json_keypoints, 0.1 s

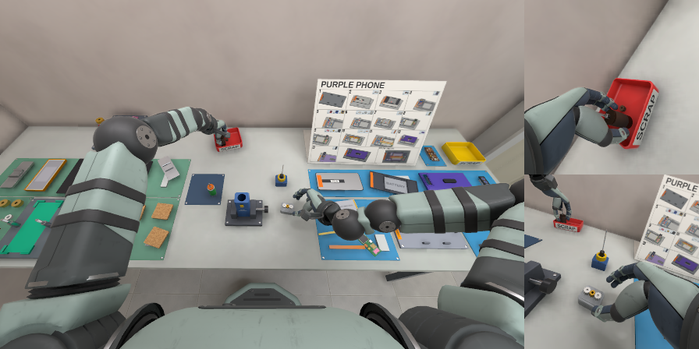R 406 -111 48, 11 55 -83, 98 -20 0, 46, tips 13 10 105, 20 69 106, 5 68 105, -8 34 55. L 708 163 40, 0 0 -100, -98 18 0, 35, tips 13 -16 104, 20 -63 105, 5 -64 105, -8 -35 52. Base. Head 0 55. Camera 127 -1 621, 57 0 -82, 0 -100 0
{"right": {"points": [392.8, -176.4, 147.6, 374.2, -104.3, 47.9, 438.7, -117.7, 48.1], "thumb": [12.7, 10.0, 104.6], "index": [19.6, 68.7, 105.6], "middle": [5.1, 68.4, 105.1], "ring": [-8.2, 33.8, 55.3]}, "left": {"points": [708.0, 163.7, 160.0, 681.0, 168.4, 40.0, 734.9, 158.6, 40.0], "thumb": [12.5, -15.9, 104.1], "index": [20.0, -62.9, 104.9], "middle": [5.2, -63.7, 105.2], "ring": [-8.2, -34.9, 52.3]}, "base": [0.0, 0.0, 0.000], "head": [-0.001, 0.961]}

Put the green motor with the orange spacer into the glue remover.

{"right": {"points": [392.7, -176.4, 147.6, 374.2, -104.4, 47.9, 438.6, -117.7, 48.0], "thumb": [12.9, 10.1, 103.8], "index": [19.6, 68.6, 105.6], "middle": [5.0, 68.6, 105.1], "ring": [-8.2, 34.3, 55.9]}, "left": {"points": [708.5, 164.1, 163.1, 681.8, 168.7, 43.1, 735.2, 159.0, 43.1], "thumb": [12.7, -15.2, 104.1], "index": [19.8, -62.6, 104.9], "middle": [5.7, -62.3, 105.2], "ring": [-8.2, -34.2, 55.4]}, "head": [0.001, 0.960]}
